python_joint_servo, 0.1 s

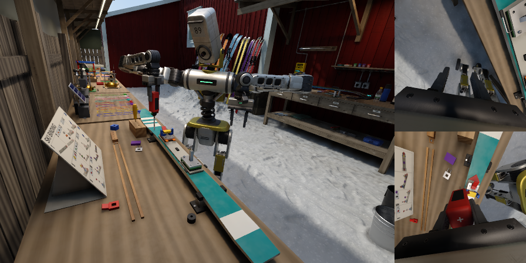R joints 119 66 -95 130 -66 99 172, 304 -236 302, 0 0 -100, -96 28 0, 42. L joints 106 64 -96 132 -79 92 -112, 321 221 235, 0 0 -100, 1 -100 0, 50. Torso joints 459. Base. Camera 1209 271 515, -90 -25 -36, -29 95 6
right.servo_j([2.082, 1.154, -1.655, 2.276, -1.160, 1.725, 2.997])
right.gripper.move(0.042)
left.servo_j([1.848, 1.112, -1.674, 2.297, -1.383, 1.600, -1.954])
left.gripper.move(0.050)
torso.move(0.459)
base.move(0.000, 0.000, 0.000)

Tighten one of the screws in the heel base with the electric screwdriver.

right.servo_j([2.021, 0.909, -1.644, 2.133, -1.191, 1.655, 2.951])
right.gripper.move(0.032)
left.servo_j([1.848, 1.112, -1.674, 2.299, -1.382, 1.600, -1.953])
